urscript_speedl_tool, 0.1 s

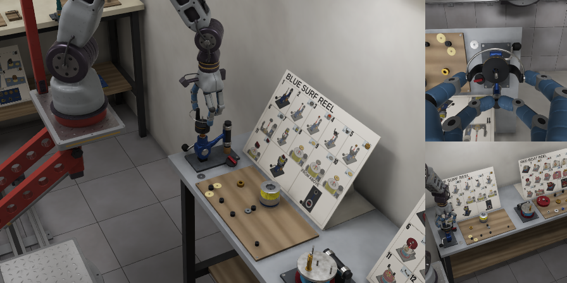R -4 933 1479, -1 100 0, -47 0 88, 76, tips 19 -47 147, 18 45 147, -18 10 140, -18 -10 141. Base. Camera 1105, 1 58 82, 100 -1 0

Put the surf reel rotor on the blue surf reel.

speedl(in_tool([0.000, 0.000, 0.014, 0.00, 0.00, 0.00]), a=5)
rq_move(132)
set_thumb([0.000, 0.000, 0.000])
set_index([0.000, 0.000, 0.000])
set_middle([0.000, 0.000, 0.000])
set_ring([0.000, 0.000, 0.000])
set_base([0.000, 0.000, 0.00])
